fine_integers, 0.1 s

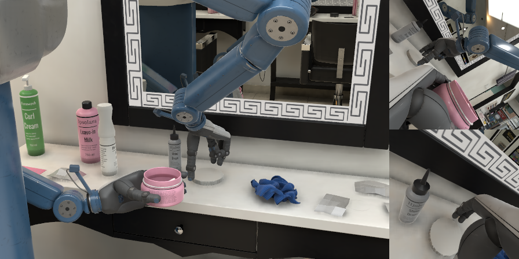R 461 -417 52, 0 1 -100, 94 -34 -1, 124, tips 22 -6 176, 34 139 178, 9 139 178, -14 57 94, -30 55 85. L 164 -391 119, -23 -96 14, -97 24 0, 109, tips 22 -3 178, 30 -142 179, 5 -126 179, -18 -132 172, -39 -129 154. Camera -983 -801 746, 90 26 -35, 27 -96 -1
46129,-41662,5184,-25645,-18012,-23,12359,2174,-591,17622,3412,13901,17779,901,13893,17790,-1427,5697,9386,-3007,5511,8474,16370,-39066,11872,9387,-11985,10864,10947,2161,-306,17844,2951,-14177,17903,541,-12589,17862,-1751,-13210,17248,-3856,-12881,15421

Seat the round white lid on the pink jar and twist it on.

46664,-41679,4851,-25650,-18015,-20,12340,2167,-598,17619,3414,13905,17777,897,13857,17728,-1441,5720,9309,-2966,5559,8456,16387,-39070,11875,9388,-11988,10862,9488,2259,-2219,18018,2869,-13120,18196,577,-11791,17815,-1745,-13234,17246,-3970,-13387,15204
